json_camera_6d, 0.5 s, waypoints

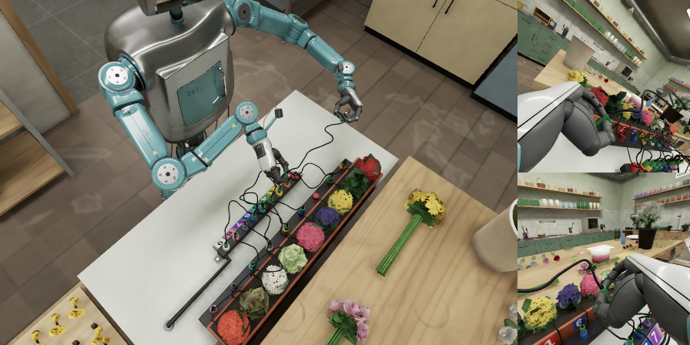R 87 12 991, 66 56 50, -15 75 -64, 1, tips 18 35 106, 19 57 108, 7 45 63. L 298 -189 1185, -60 76 -24, -79 -54 28, 1, tips 17 -35 107, 19 -57 109, 6 -45 63. Base. Camera 1945, 5 -50 -87
{"right": {"position": [0.087, 0.012, 0.991], "rotation": [0.735, -0.349, -0.581, -0.150, 0.752, -0.642], "gripper": 0.001, "thumb": [0.018, 0.035, 0.106], "index": [0.019, 0.057, 0.108], "middle": [0.007, 0.045, 0.063]}, "left": {"position": [0.298, -0.189, 1.185], "rotation": [-0.085, -0.363, -0.928, -0.793, -0.539, 0.284], "gripper": 0.001, "thumb": [0.017, -0.035, 0.107], "index": [0.019, -0.057, 0.109], "middle": [0.006, -0.045, 0.063]}, "base": [0.000, 0.000, 0.000]}

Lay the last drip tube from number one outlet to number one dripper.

{"right": {"position": [0.195, 0.010, 1.044], "rotation": [0.550, -0.333, -0.766, -0.278, 0.792, -0.544], "gripper": 0.000, "thumb": [0.022, 0.059, 0.090], "index": [0.024, 0.035, 0.090], "middle": [0.007, 0.045, 0.062]}, "left": {"position": [0.341, -0.197, 1.195], "rotation": [-0.014, -0.435, -0.900, -0.796, -0.540, 0.274], "gripper": 0.000, "thumb": [0.019, -0.052, 0.096], "index": [0.022, -0.040, 0.097], "middle": [0.006, -0.045, 0.063]}, "base": [0.000, 0.000, 0.000]}
